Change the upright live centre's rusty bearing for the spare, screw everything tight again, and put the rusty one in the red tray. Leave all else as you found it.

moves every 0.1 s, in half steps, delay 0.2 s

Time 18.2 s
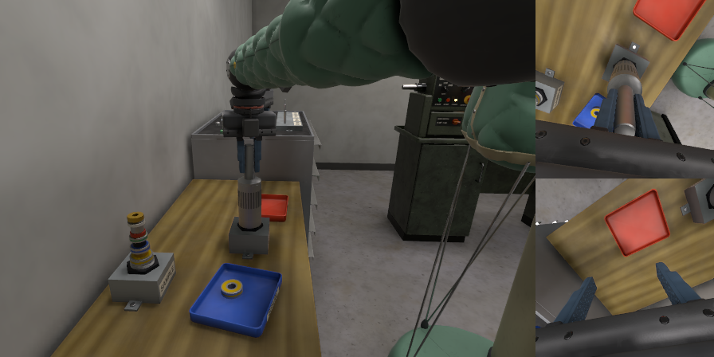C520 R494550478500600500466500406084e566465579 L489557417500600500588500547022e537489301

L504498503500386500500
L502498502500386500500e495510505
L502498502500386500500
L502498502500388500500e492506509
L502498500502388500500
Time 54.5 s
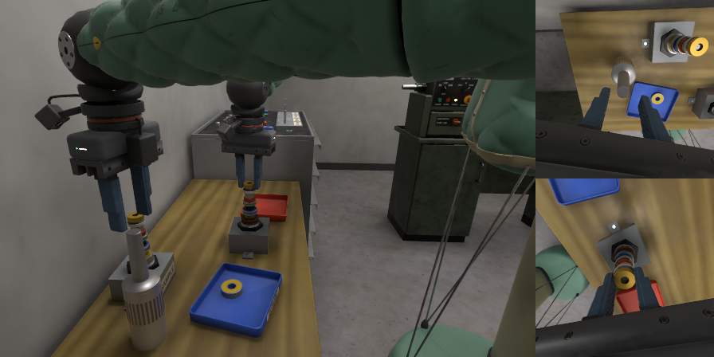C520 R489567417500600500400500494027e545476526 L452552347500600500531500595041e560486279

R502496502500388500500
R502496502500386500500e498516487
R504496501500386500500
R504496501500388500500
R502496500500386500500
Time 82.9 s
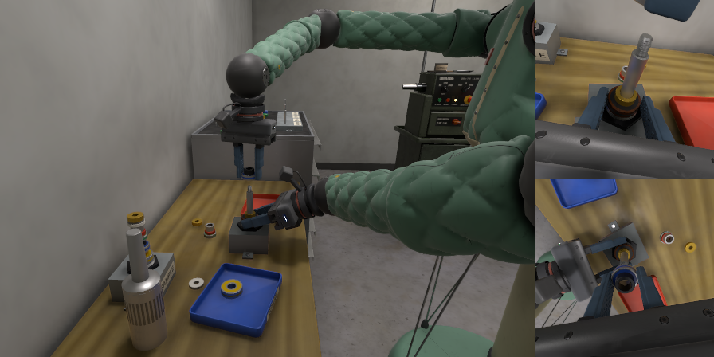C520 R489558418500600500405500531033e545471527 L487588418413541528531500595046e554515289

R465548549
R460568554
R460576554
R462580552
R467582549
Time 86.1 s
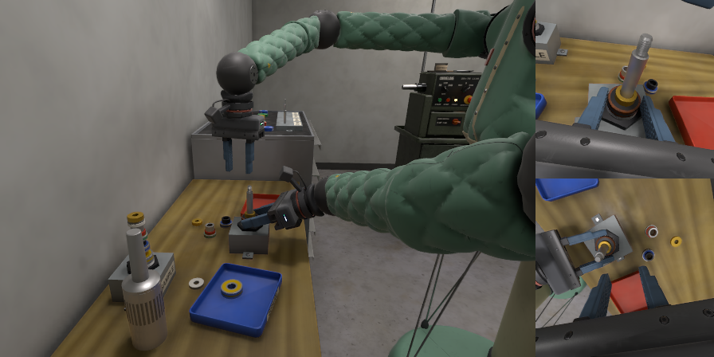C520 R486563421499600501405499531040e545473529 L487588418413541528531500595046e554514290

R517588483
R509582494498500500497
R504560499
R502542502
R502520500
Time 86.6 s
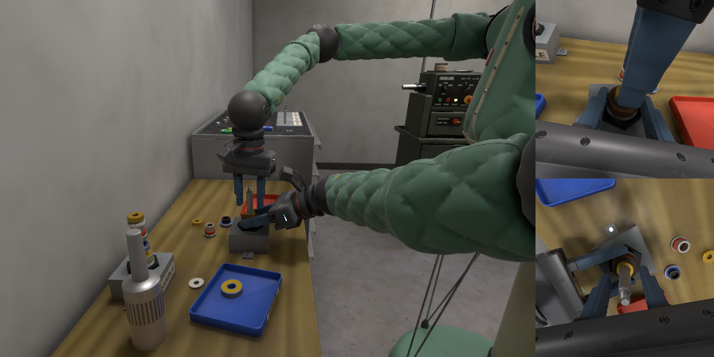C520 R489582417500600500405500531037e544486524 L487588418413541528531500595046e554514290

R502508500
hold
R502498502
R502498502500500500463
hold
hold
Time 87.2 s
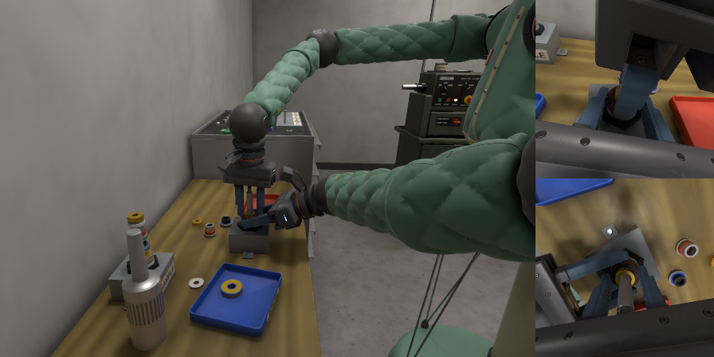C520 R489585417500600500405500531037e544487523 L487588418413541528531500595046e554514290

hold
hold
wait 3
R502474500
R502446500
R502416500e498452500
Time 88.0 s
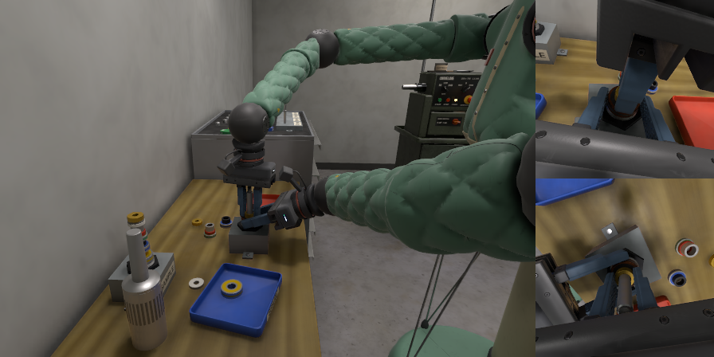C520 R489582417500600500405500531024e544487523 L487588418413541528531500595046e554514290

R502400500e498446498
R502408500
R501428504
R493462517
R482488531
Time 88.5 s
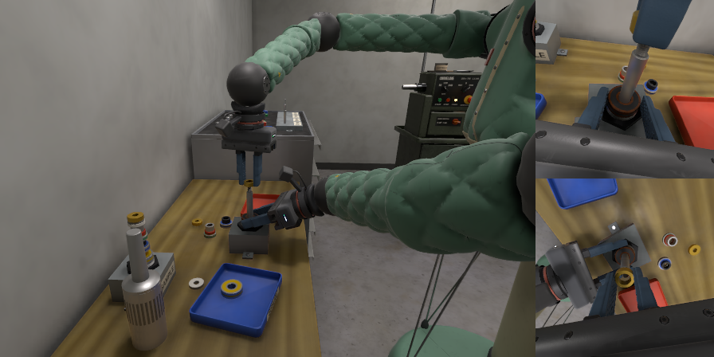C520 R489562417500600500405500531024e545473526 L487588418413541528531500595046e554514290

R468516553
R459536570
R457556574
R459572572
R462576564
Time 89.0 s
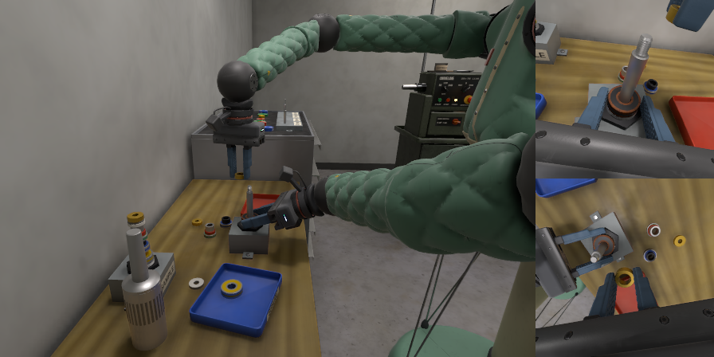C520 R480568431500600500405500531024e546477534 L487588418413541528531500595046e554514290

R462574564
R462576568
R462576564
R468580555
R474578544
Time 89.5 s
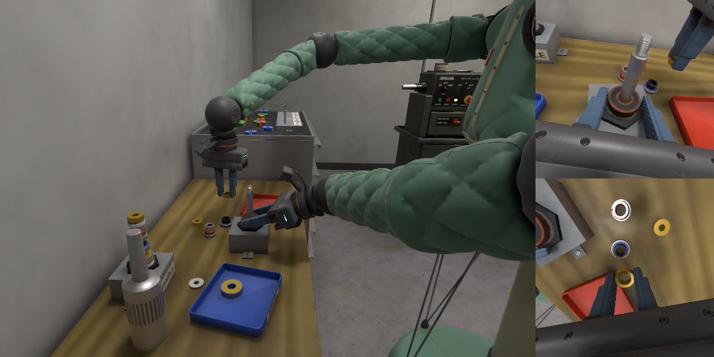C520 R470589448500600500405500531024e548491539 L487588418413541528531500595046e554514289

R487562526
R496546510
R502520500
R502508500500500500514
hold
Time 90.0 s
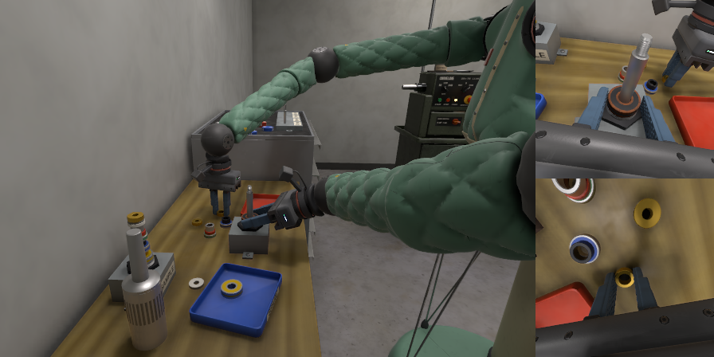C520 R466604454500600500405500531024e549500538 L487588418413541528531500595046e554514289

hold
R502500500
hold
hold
R502474498
R505446497
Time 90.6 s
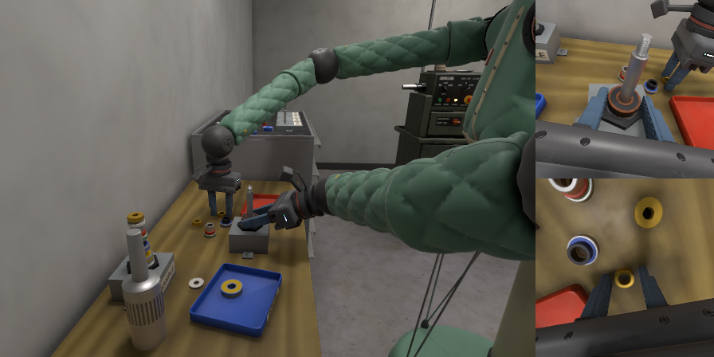C520 R466604454500600500405500531038e549501538 L487588418413541528531500595046e554514289

R511420484495500503500e496458510
R524408468489500504504e499452516
R533406451483500505500e501460518
R537410438479500504505e503474517
R543420430479500506500e503484515
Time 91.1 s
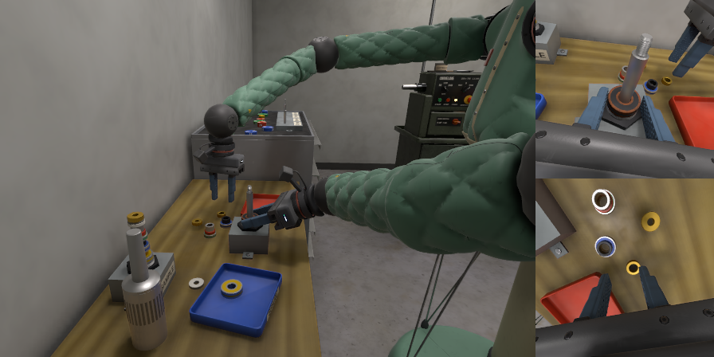C520 R470585448497600493405499531042e549488543 L487588418413541528531500595046e554514290

R543416428479500506503
R545424429479500506500
R543426426476500508504
R548454423474500508500
R548492425475500506500
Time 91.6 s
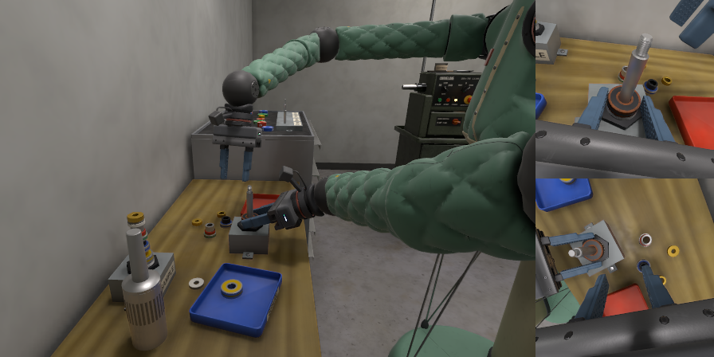C520 R482563426490595471405499531052e550482548 L487588418413541528531500595046e554514289

R537540441481500505500
R520576465487500504500
R513596486
R504588499
R502568502
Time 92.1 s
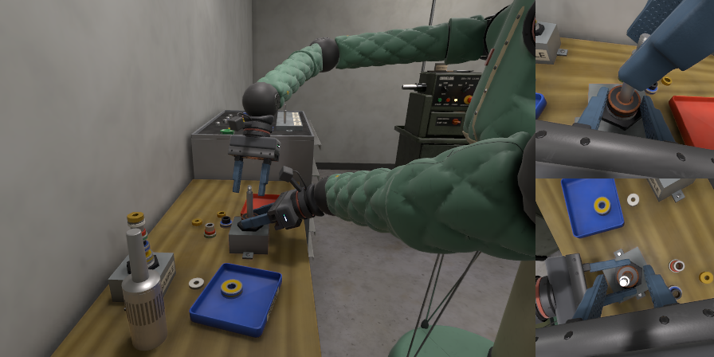C520 R489576415487591460405500531052e550495547 L487588418413541528531500595046e554514290

R502544502
R504522501
R502508500
hold
R502498502500500500460
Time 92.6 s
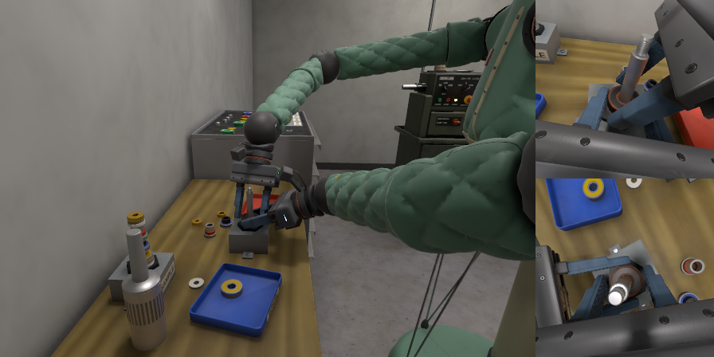C520 R489587415487591460405500531052e551502546 L487588418413541528531500595046e554514289

R502498502500500500460
R502498502500500500460
R502498500500500500460
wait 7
R502500500
hold
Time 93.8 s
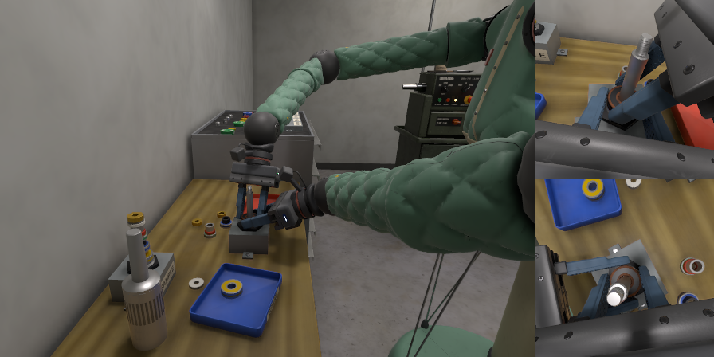C520 R489587415487591460405500531040e551502546 L487588418413541528531500595046e554514290

hold
R502494500e496498489
R502486500
R502480500
R502474500
R502466500
R502460500
R502454500
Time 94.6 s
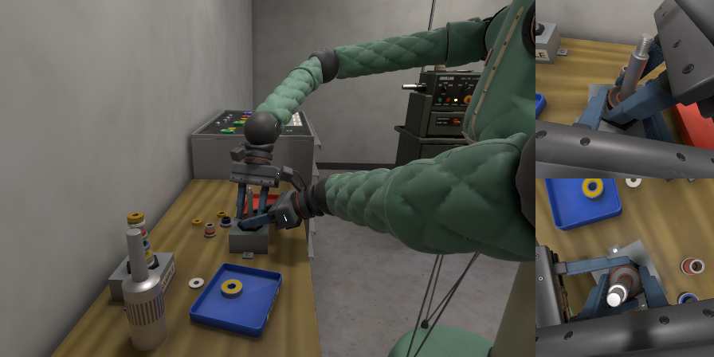C520 R489587415487591461405500531040e551500545 L487588418413541528531500595046e554514289

R502454500
R503434505
R503436505
hold
R503496505
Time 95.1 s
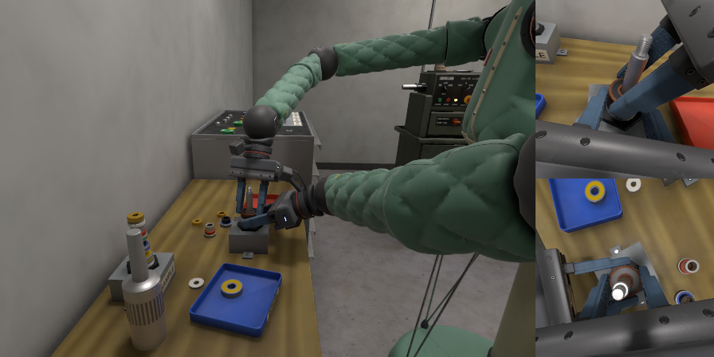C520 R488579415487591460405500531040e550494547 L487588418413541528531500595046e554514289

hold
hold
R503480505
R503450505
R504418503
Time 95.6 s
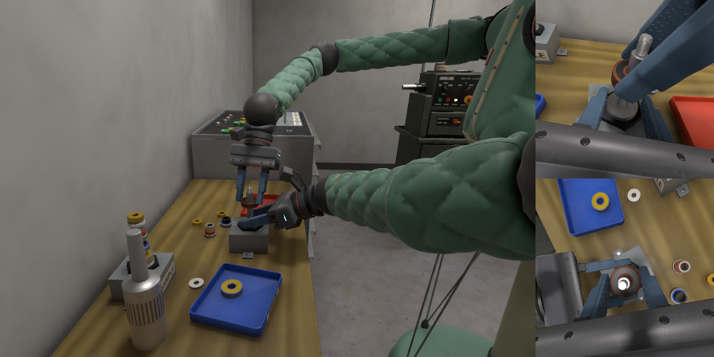C520 R489575415487591460405500531040e551494548 L487588418413541528531500595046e554514289

R503406505 L502520498497500493510
R503422505 L502508498
R504458511500502500500 L505494497
R506502525500508500500e505500515 L511486496
R511514551500514500500e513502533 L521480494
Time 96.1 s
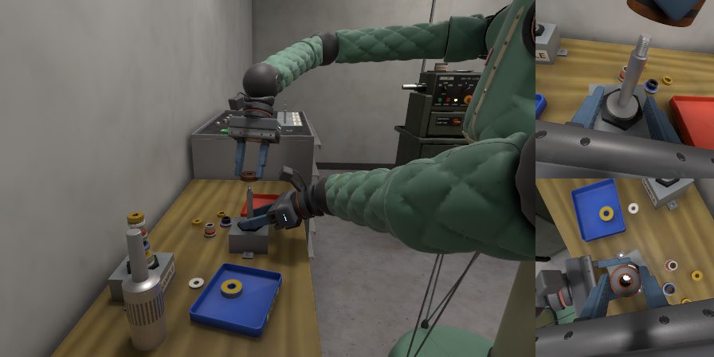C520 R489558417487591460405500532040e551485550 L488588418414543528531501595056e554514289

R517522576500520500500e521504552 L536480492
R521528591500524502500 L542476491
R521554591500524500500 L530466491500500498500
R516566584500522500500 L508448489499500494500
R515576576500520500500 L494432479495500485500
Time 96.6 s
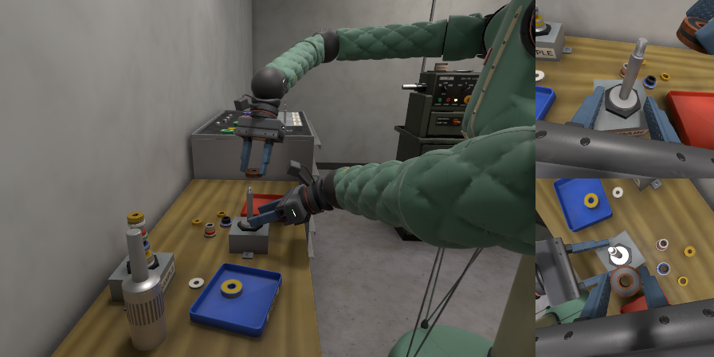C520 R492566435479591463412500548040e558485566 L495582415415544528531500595056e558510285

R513578575500520500500 L488422465492500476500
R515574576500520500500e526542537 L487424459491500470500
R517576574500520500500e526540535 L490440456489500468500
R514574561500516500500 L490468456490500466500
R510576548500512500500 L490490456490500466500
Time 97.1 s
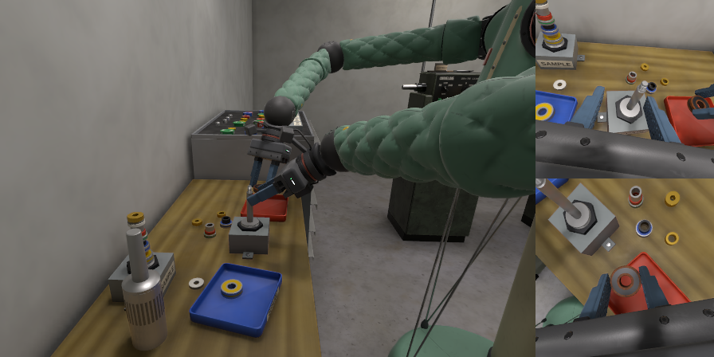C520 R495585454474591467422500562040e566495579 L492566407425561524531500595056e565495277

R505562527502508500500 L488504455490500466500
R502542511 L488506455489500468500
R502520500 L488504451488500465500
R504508501500500500514 L492504452488500465500
L494522454490500466500
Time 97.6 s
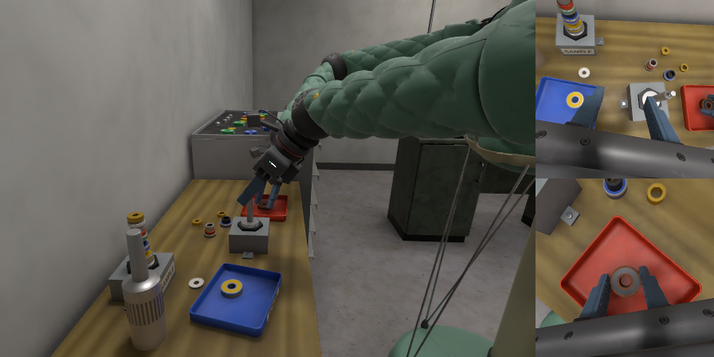C520 R496601462471591470427500568040e569504581 L488565394450585516531500595056e569489274

R506500503 L491546456490500466500e475500514
R504498501 L491570458489500468500e468512521
L491584458489500470497e466520522
L494590454489500470497e460528530
L491578456489500470497e458526531
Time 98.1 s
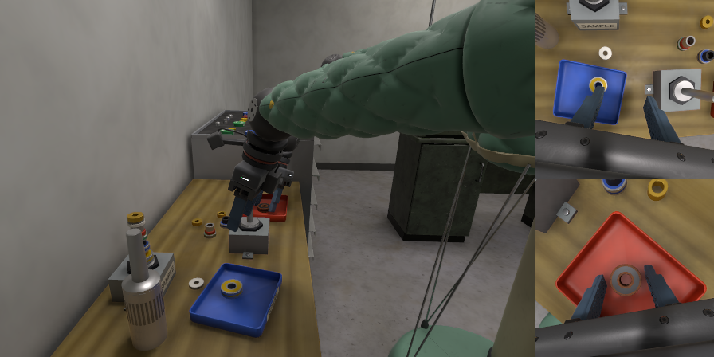C520 R496602462471591470427500568054e569504581 L485577383475597509531499595056e565490276

L495558460489498472500e460522530
L497538469492500478500
L499518484496500487500
hold
L502496500
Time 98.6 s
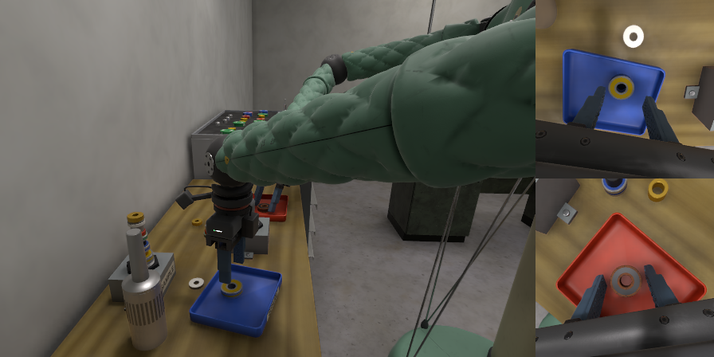C520 R496602462471591470427500568054e569504581 L483594372500600501531499595053e559494281

hold
L502498500
L502510500498500502500
L502524502
L502528502
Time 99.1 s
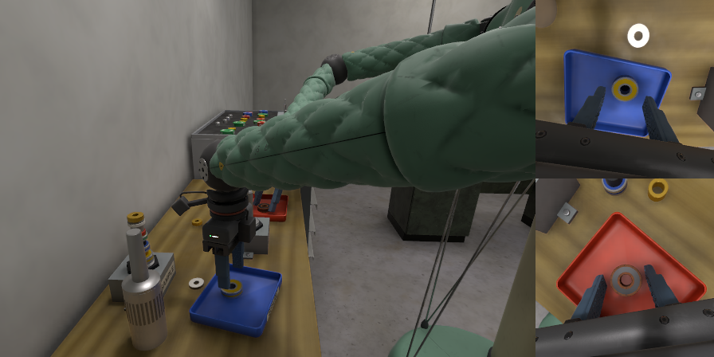C520 R496602462471591470427500568054e569504581 L483596372500600500531500595053e559494281

L502524500
L504514501
L504504501
hold
L502498500500500500460
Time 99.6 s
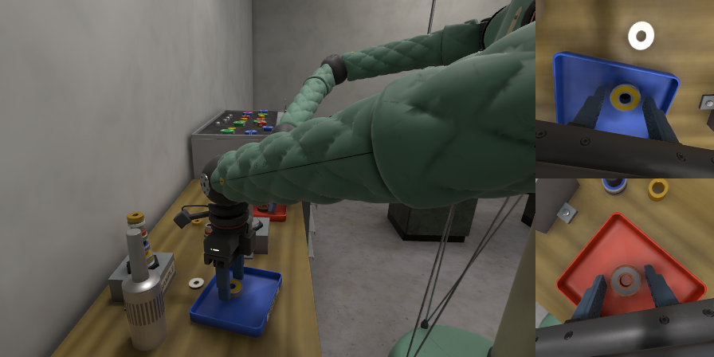C520 R496602462471591470427500568054e569504581 L483601372500600500531500595053e557496282

L502498502500500500460
L502498502500500500460
L502496502500500502490
L502496500500500502490
L502496500500500500490
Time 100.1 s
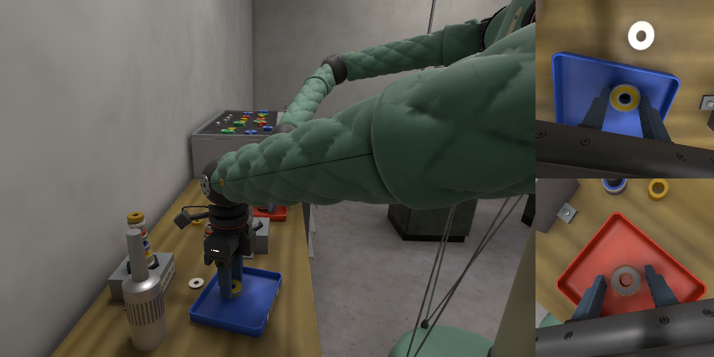C520 R496602462471591470427500568054e569504581 L483601372499600500531501595040e557496282

hold
hold
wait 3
R500472500 L504474503
R496452499500498498497e489472492 L503446507
R481452495507490495500e473458471 L506420521
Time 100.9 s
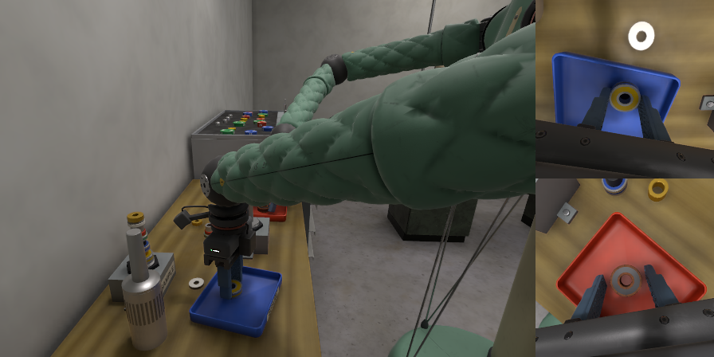C520 R496600462471591470427500568054e569503582 L483600372500600500531500595040e558496282

R461468489514482490500 L509408540
R448484485519476485496 L508408556
R440494485521474483493 L510416569
R440500485523474486500 L511418577e456490533
R440498485522474488496 L515422578
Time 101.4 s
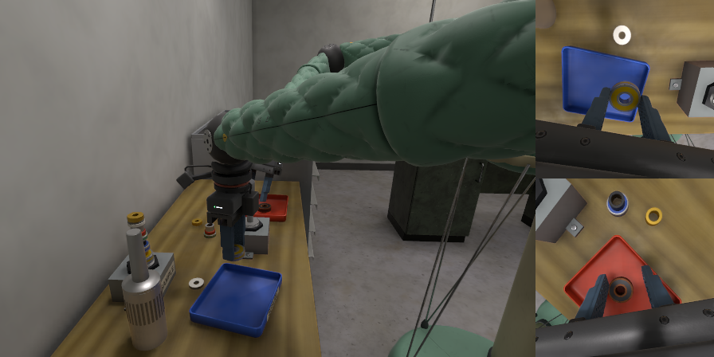C520 R487593459483596476418500557044e560494569 L484580382499600500531501595040e555492283

R440496485522474490500 L516422580
R442496486524474490500 L518430584
R451502489522478492500 L516450592
R463510491515484495500 L516478592
R480508497508492499500 L511498575
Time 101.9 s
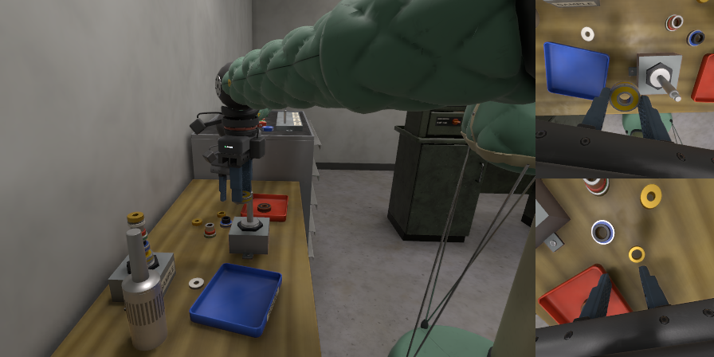C520 R470594455498600495407500536040e550493545 L487562403499600500531501595040e544491293

R496500501504498501497 L509508550e464510540
R504494503502500502497 L508506524
R504494501500500502497
hold
L502496500
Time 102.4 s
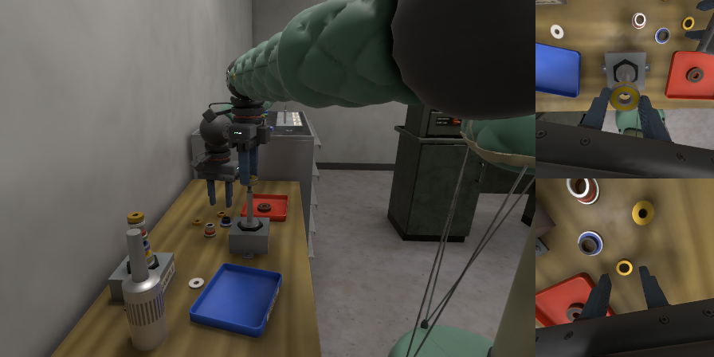C520 R466596454500600500405500531037e548493541 L489562417500600500531501595040e537492301

R502498500
hold
hold
hold
hold
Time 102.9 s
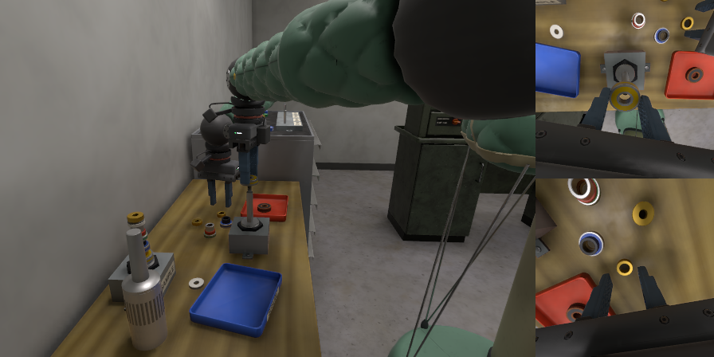C520 R466596454500600500405500531037e548493541 L489562417500600500531500595040e537492301

hold
hold
L504500501
L504506503
L504520503
L504536501
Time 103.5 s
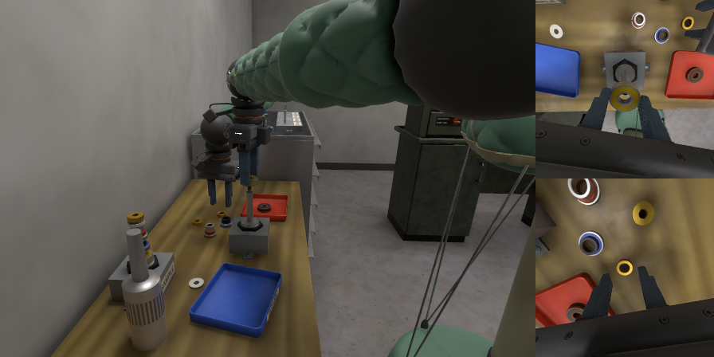C520 R466596454500600500405500531037e548493541 L489563417500600500531500595040e537493301

L502554500
L502568500
L504566501
L504560501e491522515
L502544500
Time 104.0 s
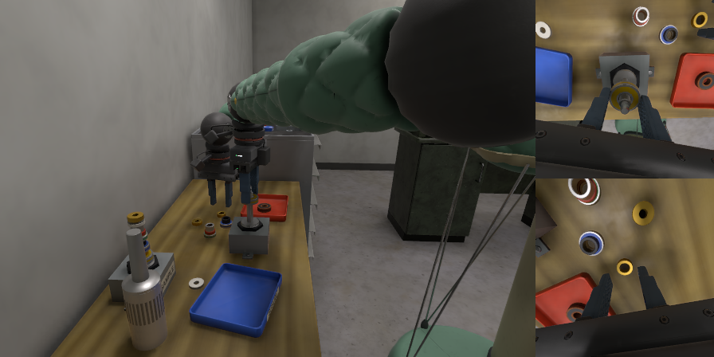C520 R466596454500600500405500531037e548493541 L489578417500600500531500595040e536498302

L502530500
L504522501
L504532501
L502540500
L502540500
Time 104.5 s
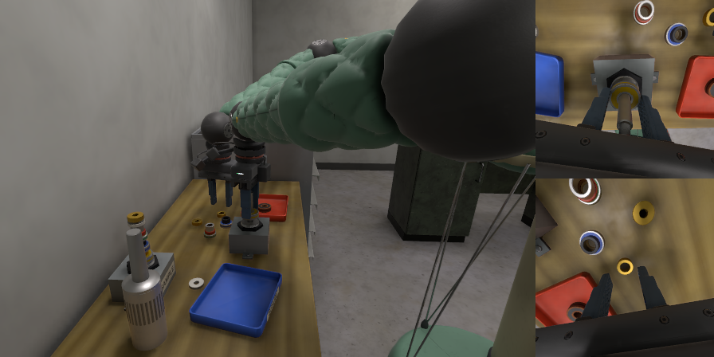C520 R466595454500600500405500531037e548494540 L489585417499600500531500595040e536500303

L502532500
hold
hold
L504522499
R502500500 L504520499
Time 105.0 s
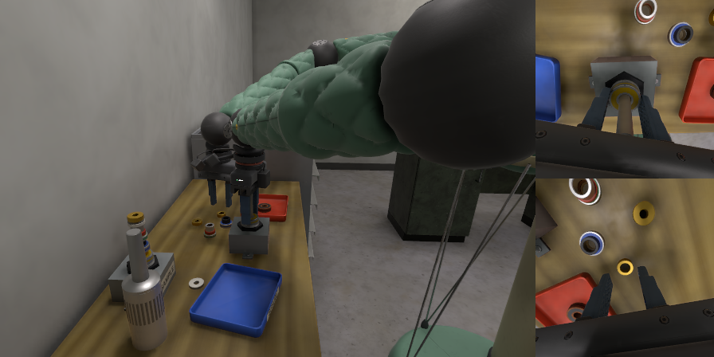C520 R466596454500600500405500531037e548494540 L489587417499600500531500595040e536502304

R500516500 L504510499
R500530502 L504502501498500500514
R502532502 L504500501
R504526501 L504498501
R504514501
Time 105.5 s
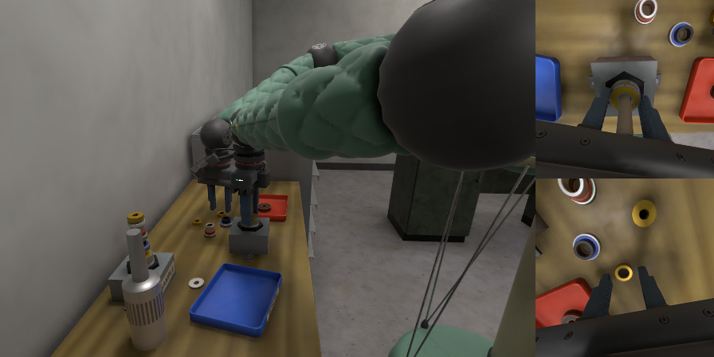C520 R466602454500600500405500531037e548498539 L489587417499600500531501595053e536502304

R504506501500500500463 L504494501
L504476501
R504498501 L504450501
L502422500e496472497
L499404496
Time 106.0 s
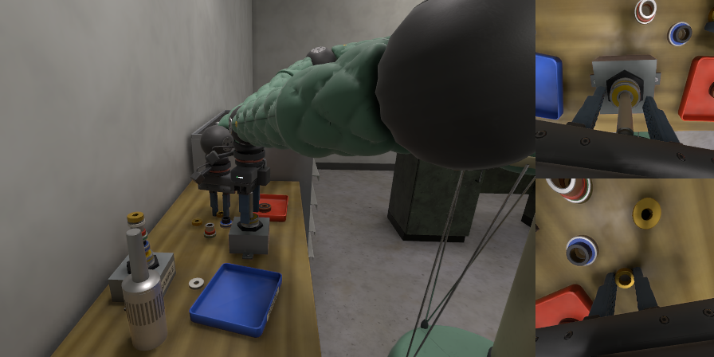C520 R466604454500600500405500531024e548499538 L489583417500600499531501595054e536500303

L489404480
L478422464500500500496
L465452445
L458484430
L454512425500500500497
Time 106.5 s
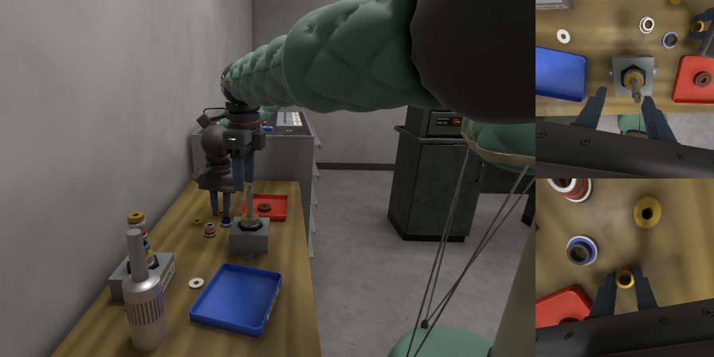C520 R466604454500600500405500531024e548499538 L483563407499600499531501595050e540492297

L454530427500500500496e517500483
L459552434
L460566438
L465574443
L467574443500500502496
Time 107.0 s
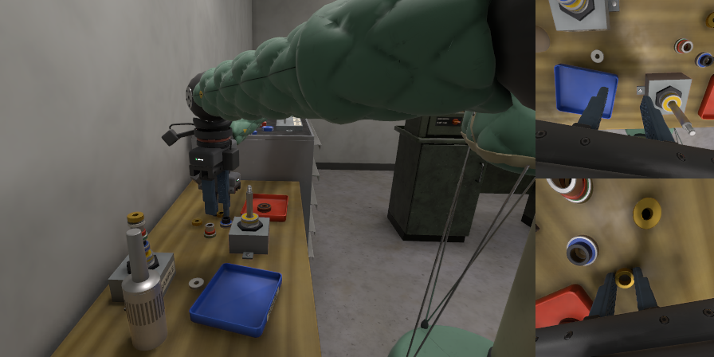C520 R466604454500600500405500531024e548499538 L471575389500600499531500595046e546493291

L472574450
L475574459
L486556477
L496540489e482514519
L500516498
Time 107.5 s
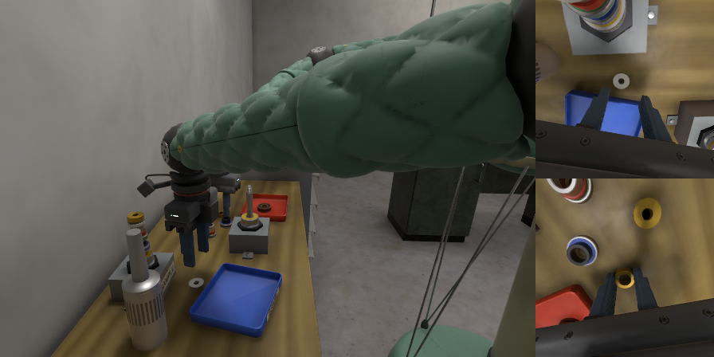C520 R466604454500600500405500531024e548499539 L465593379500600500531500595042e548498291

hold
hold
hold
R504474501
R505446497
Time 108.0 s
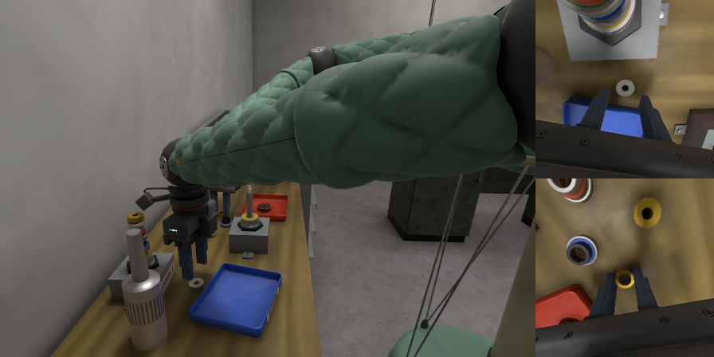C520 R466604454500600500405500531024e548499538 L464595378499600500531501595042e547498291

R513420484
R524406468
R533404453
R539410442
R542416436e488458463 Le488506512
